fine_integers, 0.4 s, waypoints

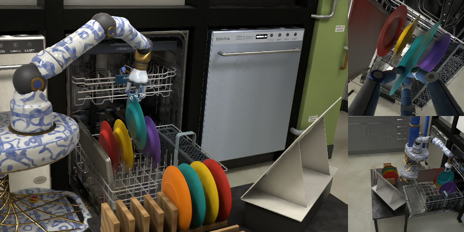R 561 275 586, -12 5 -99, 99 -1 -12, 0, tips 0 -9 146, 3 4 145, -4 4 146. Base. Camera -203 -1510 1264, 45 82 -36, 89 -46 6
56133,27486,58598,-21460,-21241,815,0,0,-932,14650,340,378,14452,-367,361,14563,0,0,0

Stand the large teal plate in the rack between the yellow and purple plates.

56235,29636,57604,-21455,-21251,696,1128,0,853,13608,-1357,-789,13042,1503,-910,12998,-5,-8,-1
